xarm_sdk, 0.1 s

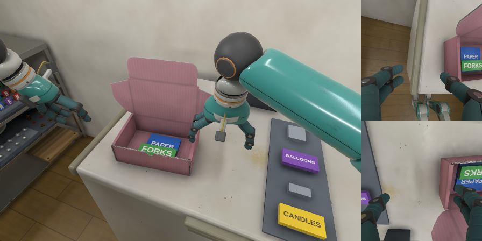R 545 -141 898, 18 2 -98, -8 100 1, 118, tips 0 -68 145, 12 67 146, -12 67 146. L 498 256 898, 32 -21 -92, 2 -97 23, 66, tips 0 42 146, 12 -41 147, -12 -41 146. Base. Camera 193 -158 1269, 70 24 -68, 32 -95 0
right.set_servo_cartesian([544.5, -140.6, 897.7, 179.5, 10.2, -175.7])
right.set_gripper_position(793)
right.move_thumb(0.0, -68.0, 145.5)
right.move_index(11.5, 66.6, 146.4)
right.move_middle(-11.5, 66.6, 146.4)
left.set_servo_cartesian([497.8, 255.6, 897.7, 165.9, -17.8, 5.4])
left.set_gripper_position(444)
left.move_thumb(0.0, 42.2, 145.7)
left.move_index(11.5, -40.8, 146.7)
left.move_middle(-11.5, -40.8, 146.4)
base.move(0.0, 0.0, 0.0)

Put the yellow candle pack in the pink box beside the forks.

right.set_servo_cartesian([543.2, -189.9, 898.0, 179.9, 10.4, -176.1])
right.set_gripper_position(795)
right.move_thumb(0.0, -68.2, 145.3)
right.move_index(11.5, 66.0, 146.9)
right.move_middle(-11.5, 66.7, 146.9)
left.set_servo_cartesian([498.0, 255.6, 898.3, 165.9, -17.9, 5.4])
left.set_gripper_position(447)
left.move_thumb(0.0, 42.0, 145.7)
left.move_index(11.5, -40.3, 146.7)
left.move_middle(-11.5, -40.4, 146.4)
